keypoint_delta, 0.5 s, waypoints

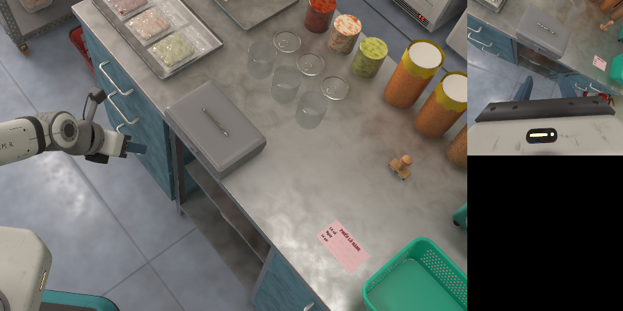R -163 999 537, 50 81 32, 84 -36 -40, 52. Camera 1267, 6 89 46, 100 -6 0

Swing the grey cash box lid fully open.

R520604533548484496526431556
